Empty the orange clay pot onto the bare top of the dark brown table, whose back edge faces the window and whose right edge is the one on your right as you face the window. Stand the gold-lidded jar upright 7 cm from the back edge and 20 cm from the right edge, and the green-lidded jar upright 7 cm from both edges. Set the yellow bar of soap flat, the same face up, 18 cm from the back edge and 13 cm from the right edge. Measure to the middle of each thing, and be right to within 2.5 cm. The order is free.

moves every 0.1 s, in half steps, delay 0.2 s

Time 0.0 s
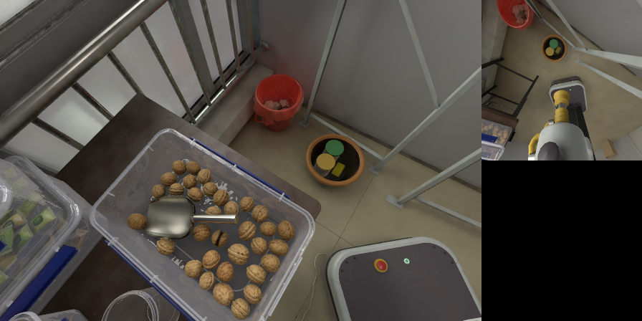C566 R617572381500600500599500515040e618531357

hold
R497512499
R492530497500498500500
R487554495500494500500
R481576493500490500500
R478596490500488500500
R475608489500486500500
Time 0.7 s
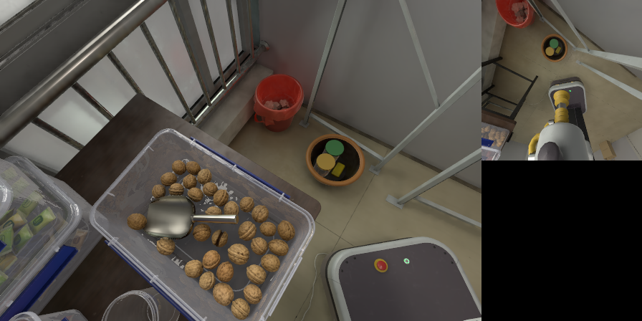C566 R615580380500600500598500518040e617536357

R474614490500484500500
R474616490500480500500
R473618488500480500500
R473616488500478500500
R473616488500478500500
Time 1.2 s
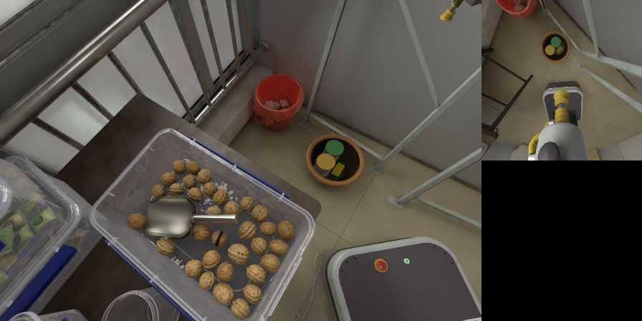C566 R609608378500600500595500532040e612559354

R473616488500476500500
R473614488501476502500
R473616488501476502500
R474616490500476500500
R474616490500476500500
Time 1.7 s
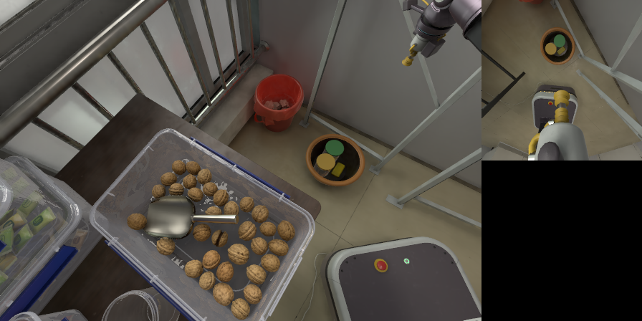C566 R602637375500600500587500550040e606585351

R474616490500474500500
R473614488500476500500
R473616488500476500500
R473616488500476500500
R473616488500476500500
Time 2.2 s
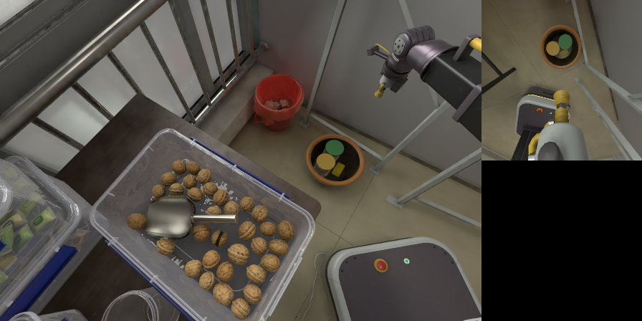C566 R595667372500600500574500567040e600610349

R473616488500478500500
R474614490500480500500
R475616489500482500500
R475616489500482500500
R476616491500484500500
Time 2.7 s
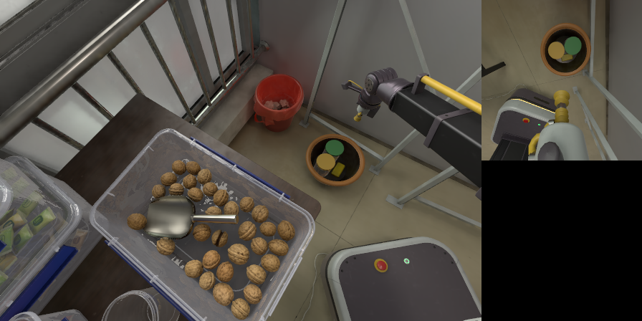C566 R588696369500600500560500580040e594635347

R479616492500486500500
R481618493500490500500
R486610493500494500500
R489600494
R492582497501498502500
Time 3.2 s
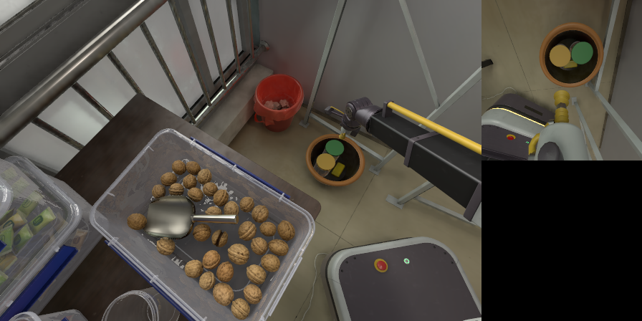C566 R583726367501600500550500587040e589662347

R495564498
R499542498
R500518500
hold
hold
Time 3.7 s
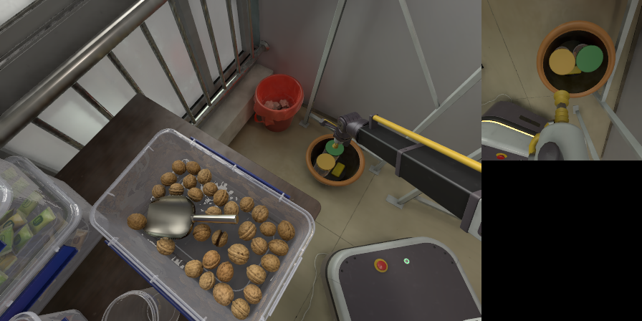C566 R581743366500600500549500587040e587679347

R500500500
R500508500e498508501
R500522500e500522500
R500536500e498536501
R500548500e498548501
R500560500e499560503
R500560500e499560503
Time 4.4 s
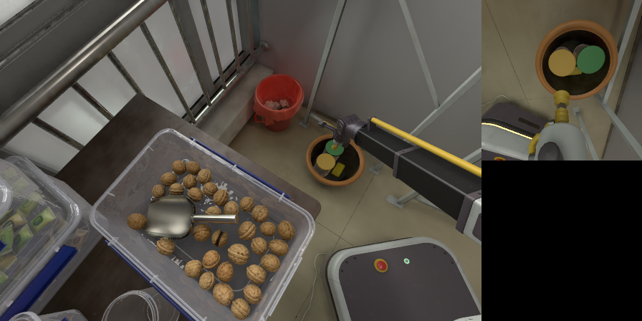C566 R581747366500600500549500587040e587684347

R500556500e498554501
R500544500e498544501
R500540500e500540500
R500540500e500540500
R500536500e501536502
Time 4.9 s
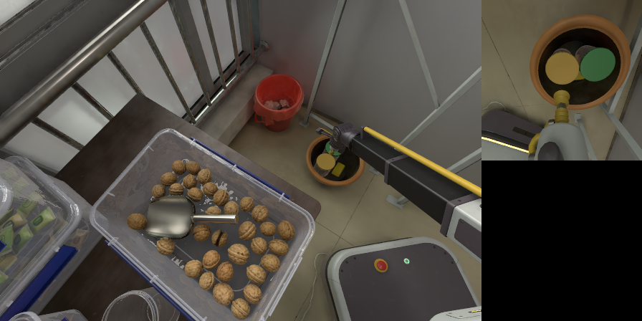C566 R581761366500600500549500587040e587698347

R500540500e500540500
R500544500e500544500
R500542500e498542501
R500530500e498530501
hold
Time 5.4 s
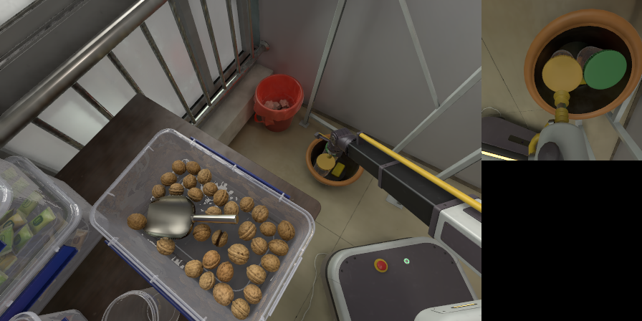C566 R581771366500600500549500587040e587708347

hold
hold
hold
hold
R500502500
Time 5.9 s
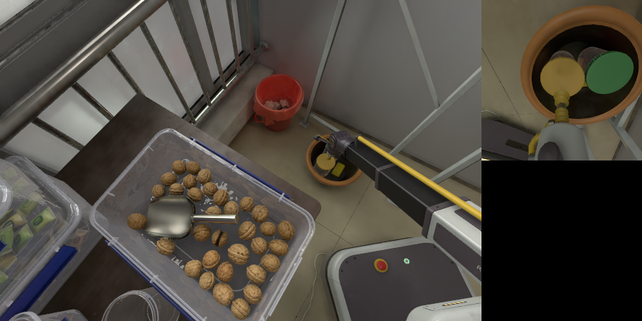C566 R581775366500600500549500587040e587712347

R500510500500500500460
R503528501
R503544503
R502550504
R499544503
R500534500
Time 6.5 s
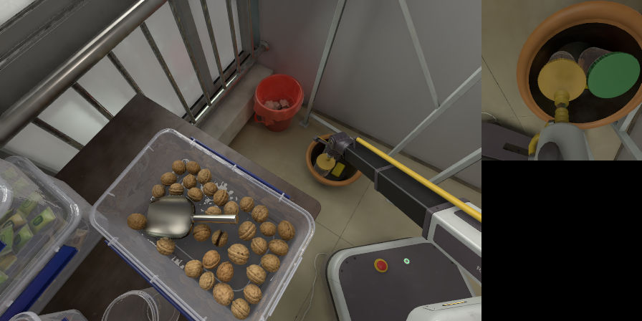C566 R582780367500600500549500587000e587716347

R502524499
R500518500
R500514500
R500514500
hold
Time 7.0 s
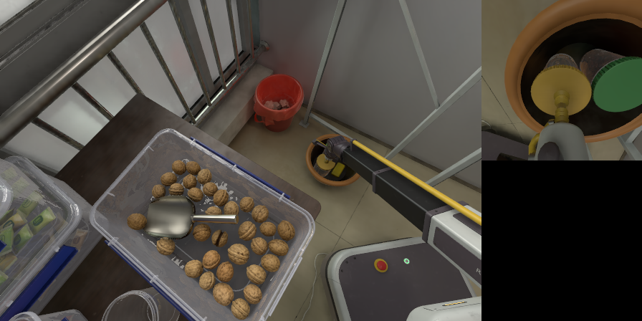C566 R582787367500600500549500587000e587723348

hold
R500500500
R500484500
R500458500
R500434500
R500414500
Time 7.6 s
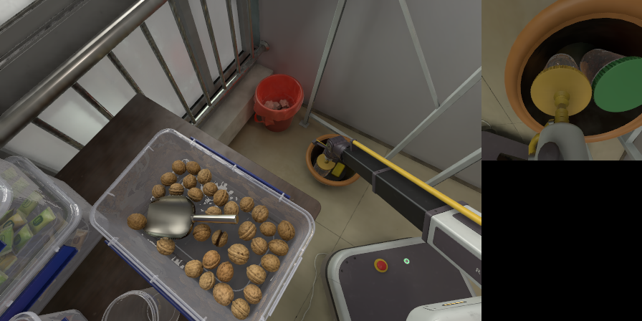C566 R582787367500600500549500587000e587723348

R500404500
R500404500
R500414500
R500426500
R500442500
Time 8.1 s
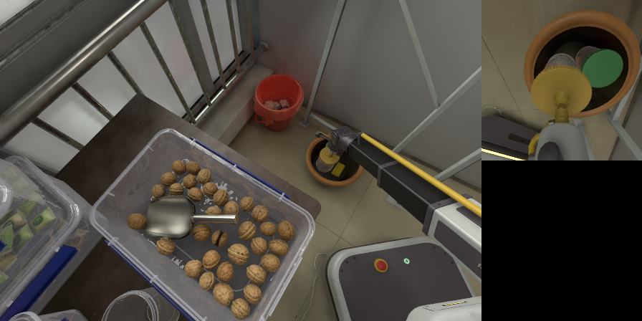C566 R582766367500600500549500587000e588704347

R500468500
hold
hold
R500500500
hold
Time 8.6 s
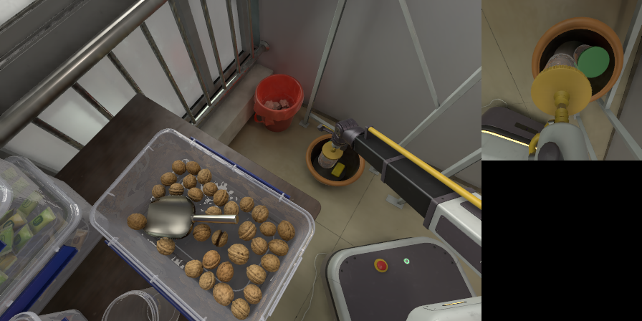C566 R582754367500600500549500587000e588693346

R500488500
R500466500
R497438499
R493414499
R484400498
R478396499
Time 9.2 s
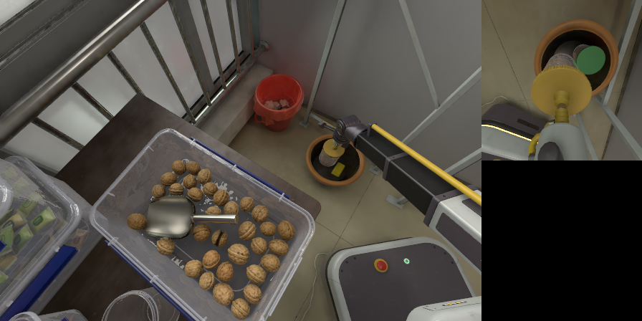C566 R581745367500600500549500587000e588687346

R468394497
R459392497
R449392494
R443394495
R437396496
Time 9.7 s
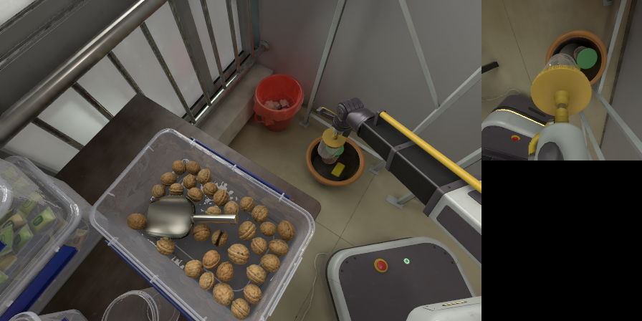C566 R574718366500600500549500587000e582664344

R432398496
R429404495
R427406494
R422408493
R422408493
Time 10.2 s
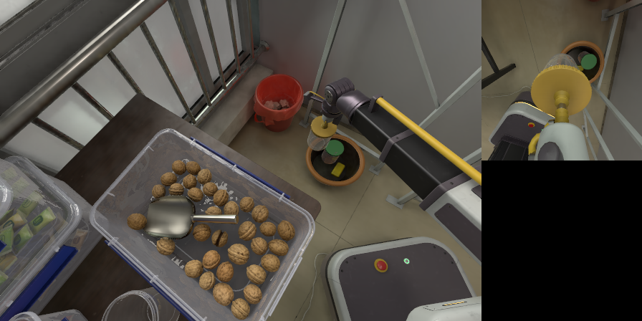C566 R557693365500600500549500587000e569641342

R422408493
R421408494
R421410494
R421408494
R422408493
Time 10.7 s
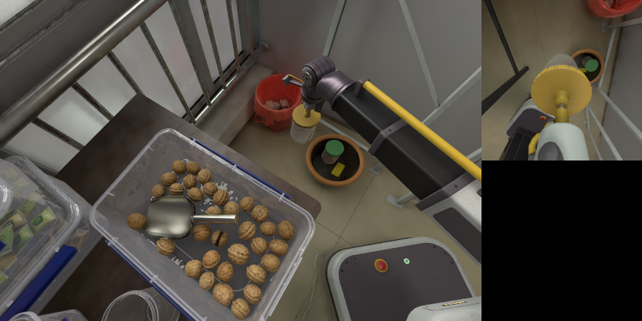C566 R537670363500600500549500587000e552621341

R422408493
R422408493
R422410493
R422410493
R422410493
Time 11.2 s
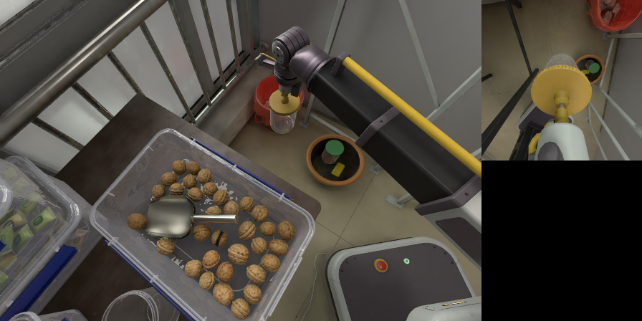C566 R518646361500600500549500587000e534601340

R422408493
R422408493
R422408493
R422408493
R422408493
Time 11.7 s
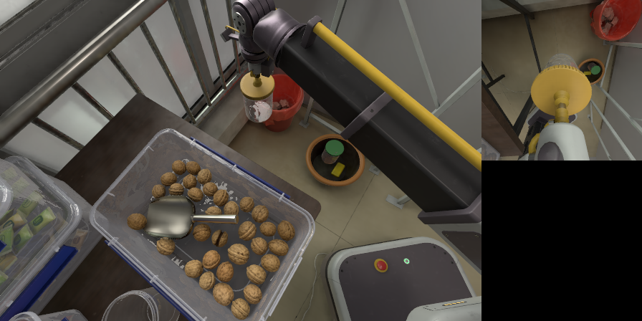C566 R498623359500600500549500587000e516581340

R422410493
R428416495
R437426496
R447438495
R461452496
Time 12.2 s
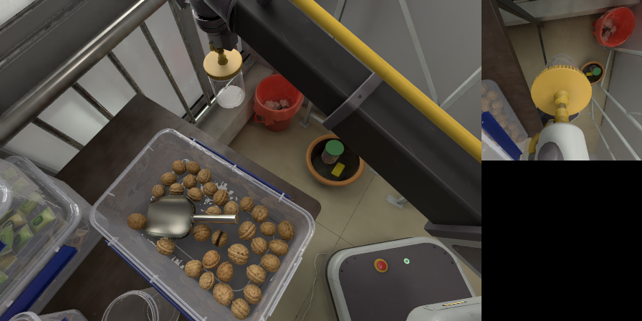C566 R479601357500600500549500587000e498561340

R475470498
R487486499
hold
hold
hold
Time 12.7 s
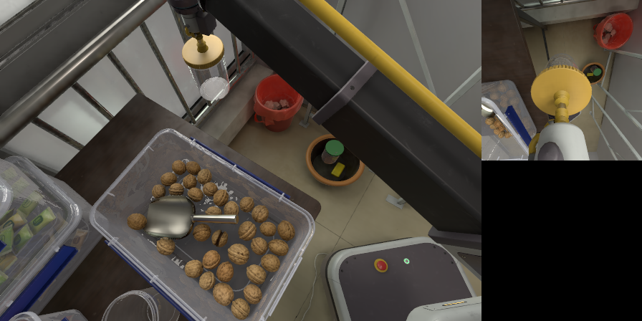C566 R471592357500600500549500587000e489551340

R482500490
R460500479
R434500466
R421500461
R407500454
R402500452
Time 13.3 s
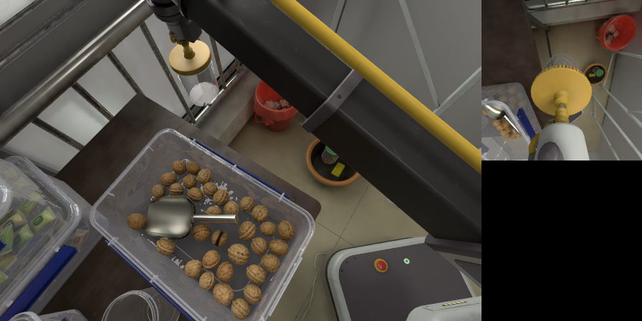C566 R462592352500600500549500587000e482551337

R398500450
R398500450
R398500450
R398498450
R397498448
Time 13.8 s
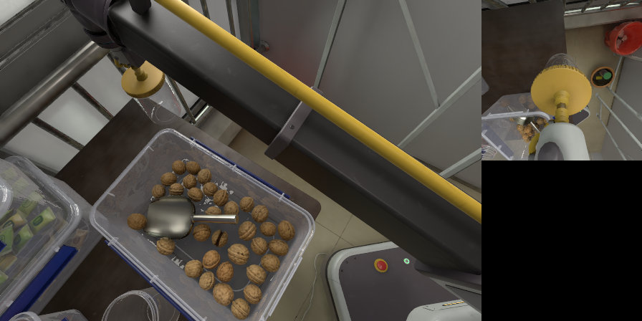C566 R437592339500600501549500587000e459551327

R397498448
R399500451
R399500451
R403506452
R415512457
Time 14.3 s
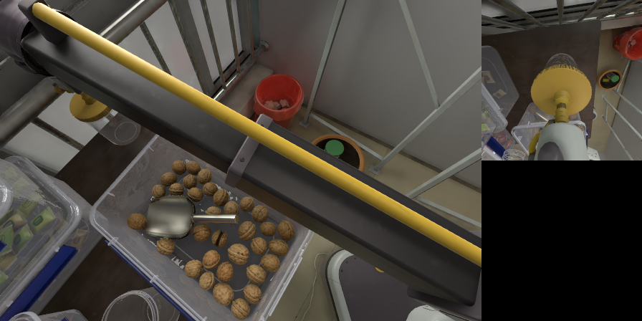C566 R412592326500600500549500587000e435550316

R434524466
R453532478
R475536487
R491534495
R500528500
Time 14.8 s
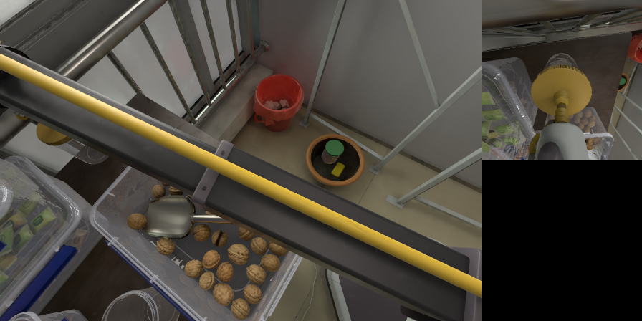C566 R394597317500600500549500587000e417554307

R500520500
R500510500
hold
hold
R500500500499500498530
R501494502
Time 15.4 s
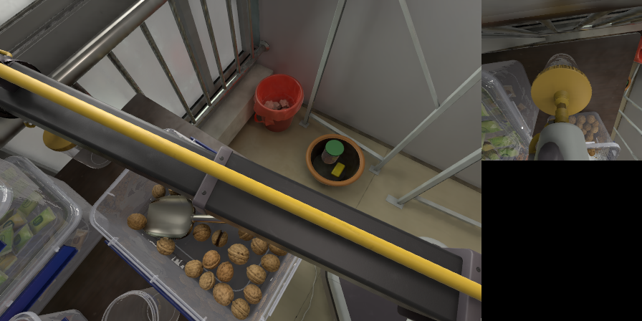C566 R393602317500600500549500587000e416559307

hold
hold
hold
hold
hold
R502480499
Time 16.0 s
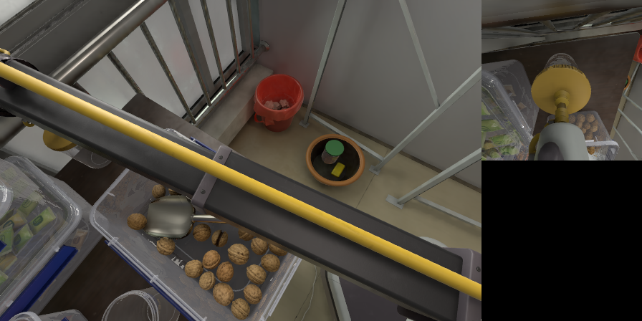C566 R394602317501600500549500587040e415558307

R504462500
R519452509
R538456520
R563464533
R584474541
R599490549
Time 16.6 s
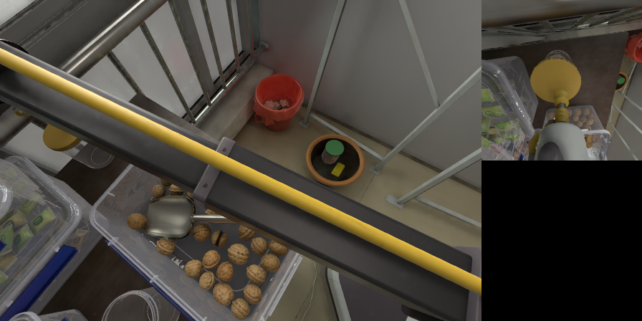C566 R397594319500600500549500587040e419551309

R605496553
R608498554
R608498554
R611500555
R608500554
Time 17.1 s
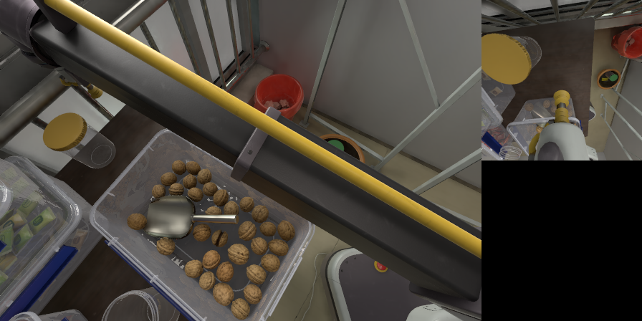C566 R421590331500600500549500587040e441549319

R605500553500500500500
R603500552
R594504547
R590508543
R585518538
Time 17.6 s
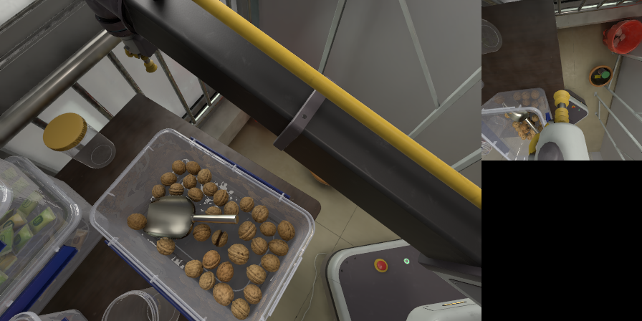C566 R448590345500600500549500587040e467549331

R585526538
R584538535
R585546532
R586556529
R583564528
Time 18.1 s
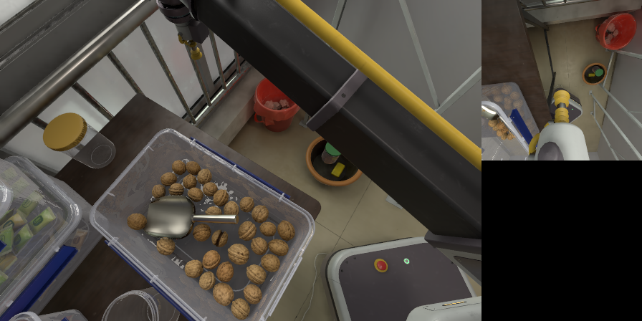C566 R470595355500600500549500587040e487554339

R581574525
R578582522
R577588520
R574592519
R573594515
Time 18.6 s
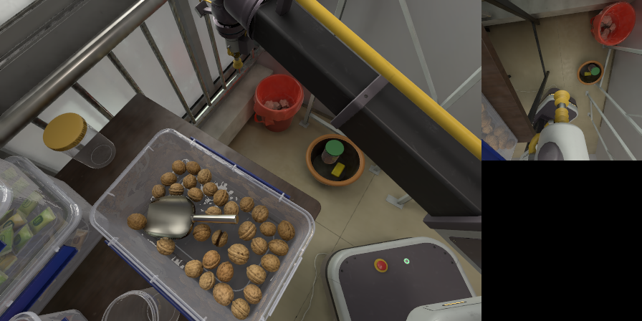C566 R490612362500600500549500587040e507569344

R573594515
R570596514
R570596514
R570596514
R571594516
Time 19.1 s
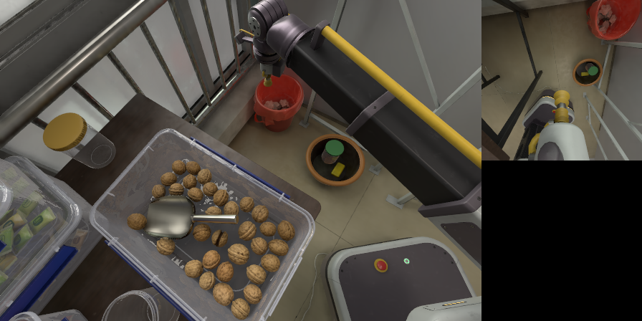C566 R509636367500600500549500587040e524591347

R570594514
R570596514
R573596515
R573596515
R572596514
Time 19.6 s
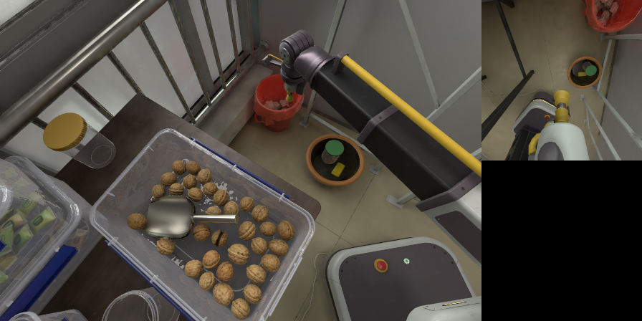C566 R527661370500600500549500587040e540612349

R570596514
R570594514
R571596516
R570596514
R571596516
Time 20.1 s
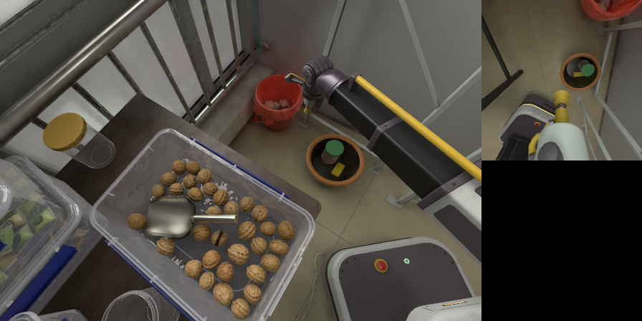C566 R545685374500600500549500587040e556633352

R570594514
R573596515
R570596514
R571598516
R571596516
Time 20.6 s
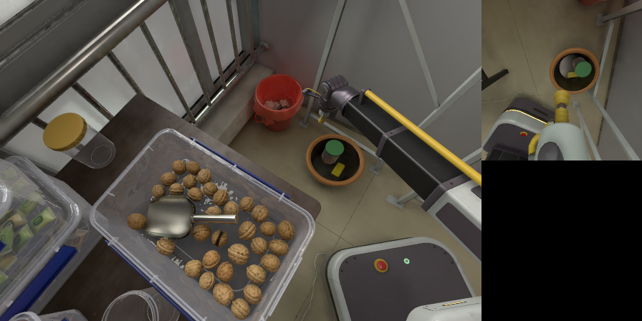C566 R562709378500600500549500587040e571654356

R570594514
R568596513
R568600513
R560602512
R556606512
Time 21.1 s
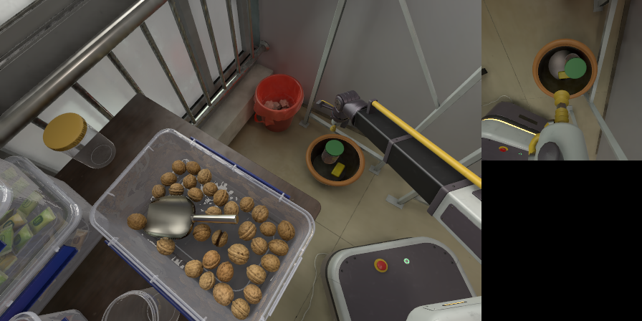C566 R580734382500600500549500587040e586676360

R549606511
R539604509
R527592506
R517582503
R507562501
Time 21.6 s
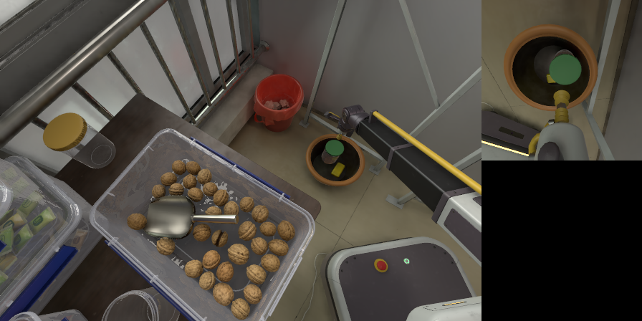C566 R593760385500600500549500587040e597699364

R503546501
R500526500
hold
hold
hold
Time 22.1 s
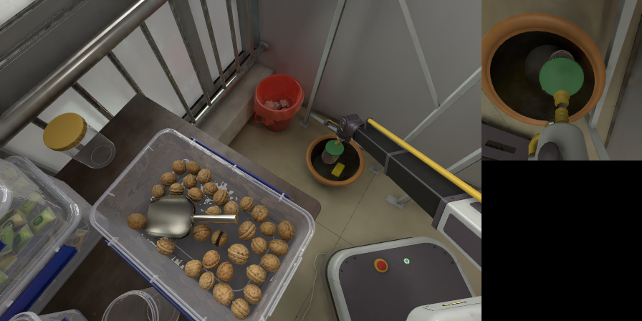C566 R596775386500600500549500587040e599713365

R500514500500500500460
R502532499
R502544499
R500546500
R500538500
R500528500
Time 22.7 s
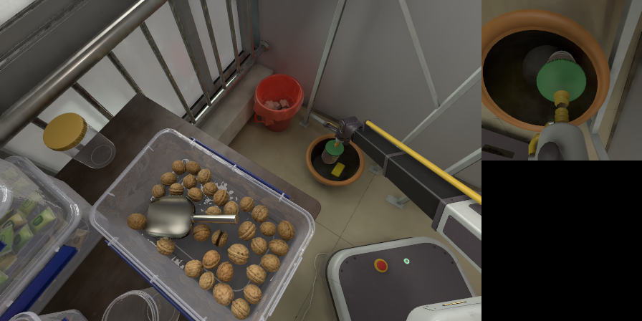C566 R596780386500600500549500587000e599718365

R500520500
R500516500
R500508500
hold
hold
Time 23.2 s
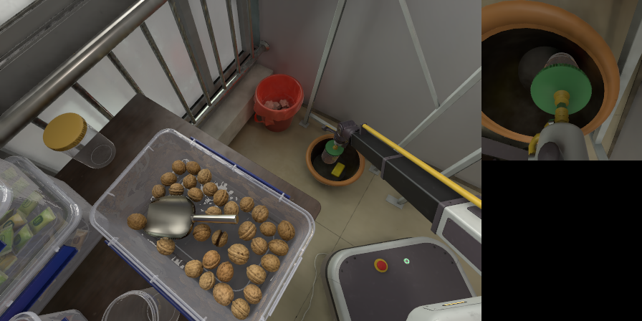C566 R596787386500600500549500587000e599724366

R500494500
R500478500
R500454500
R500432500
R500412500
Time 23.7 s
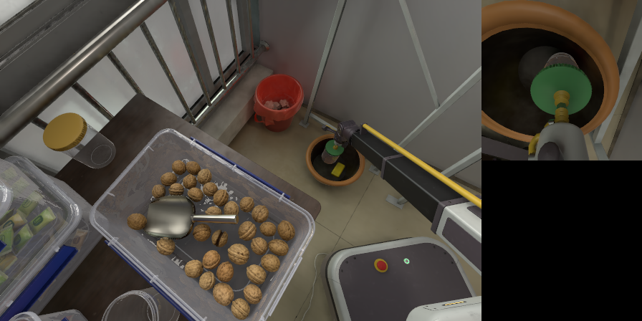C566 R596786386500600500549500587000e599723366

R500402500
R500404500
R500410500
R500426500
R500440500
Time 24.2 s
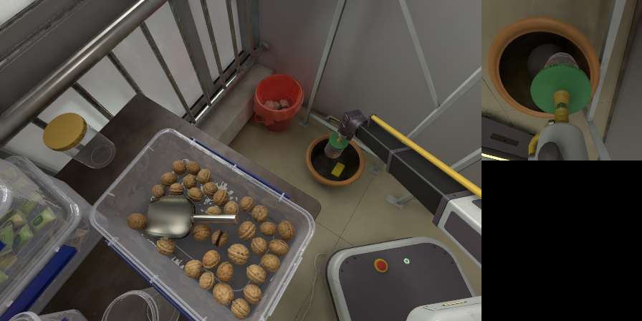C566 R596765386500600500549500587000e599704365

R500466500
R500486500
hold
hold
R500476500
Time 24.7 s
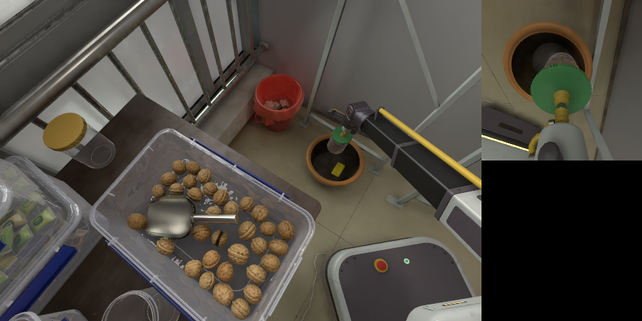C566 R596753385500600500549500587000e600693364

R497450499
R493424499
R488410497
R480400496
R473396493
R462396493
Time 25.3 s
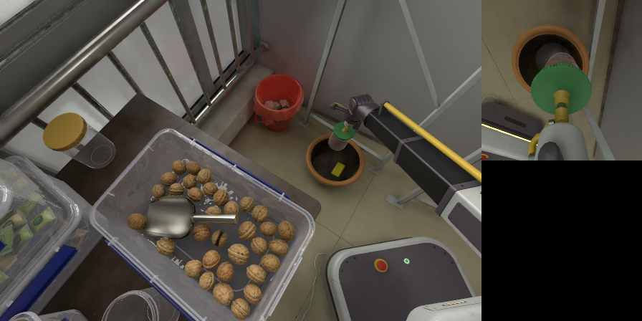C566 R595740385500600500549500587000e599681363

R454394490
R444398488
R437398487
R432400487
R430404486
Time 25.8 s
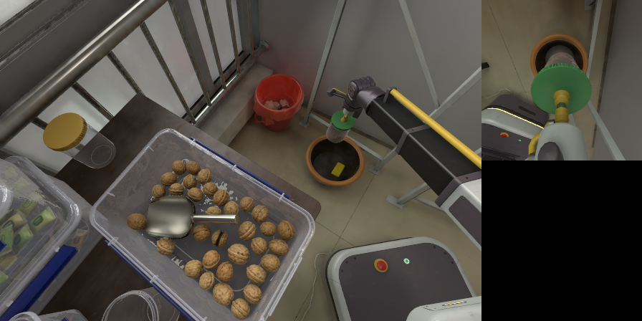C566 R585714383500600500549500587000e590658360

R425408484
R420410483
R417412482
R420412483
R420410483
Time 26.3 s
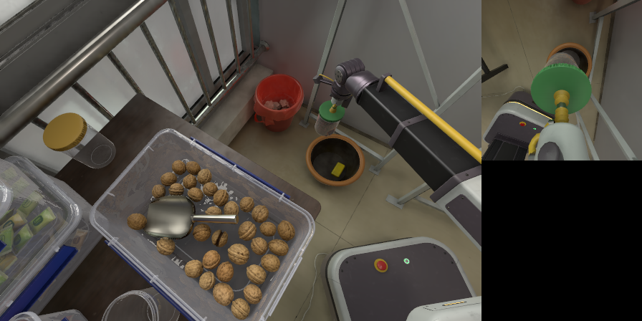C566 R566690379501600500549500587000e574637356

R420412483
R417414482
R417414482
R420412483
R420412483
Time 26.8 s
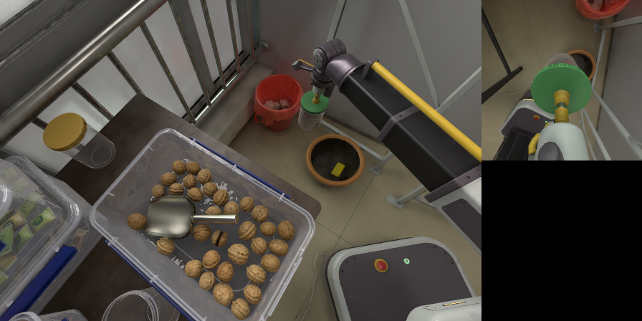C566 R546668375501600500549500587000e557618352

R420414483
R417412482
R420414483
R420412483
R420414483
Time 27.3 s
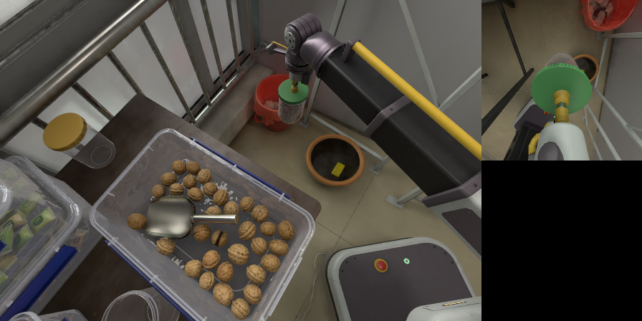C566 R525646370501600500549500587000e539599349

R417412482
R417412482
R420412483
R419414482
R417416482
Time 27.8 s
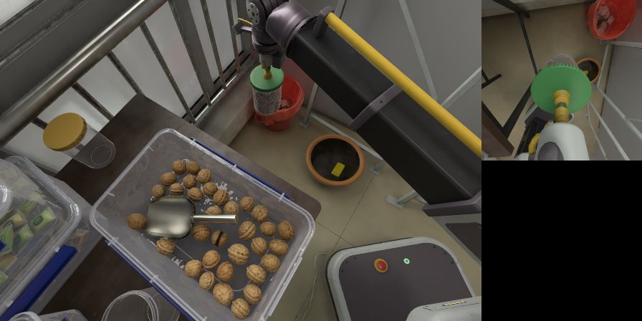C566 R505624366500600500549500587000e520580346

R413420482
R410422481
R407428479
R406436477
R407452479
